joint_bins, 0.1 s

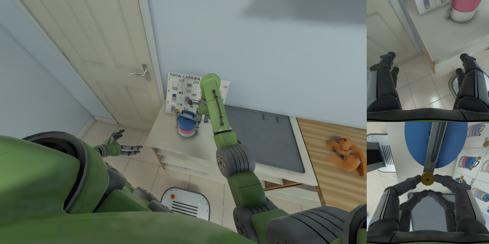R joints -23 7 74 30 58 -145 79, 532 -4 188, 0 0 -100, 100 4 0, 21, tips 18 -18 146, 18 18 146, -18 4 145, -18 -5 145. L joints 73 -65 87 75 87 -118 34, 330 375 133, 69 -24 -68, -44 -89 -13, 126, tips 18 74 147, 18 -74 147, -18 -74 147, -18 74 147. Torso joints 753. Base. Camera 103 16 768, 55 12 -83, 21 -98 0

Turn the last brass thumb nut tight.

128 127 131 126 127 130 137 11 128 128 128 128 128 128 128 128 128 128 128 128 128 128 128 128 128 128 128 255 128 128 128 128 128 128 128 128 128 128 128 128 128 128 128 128
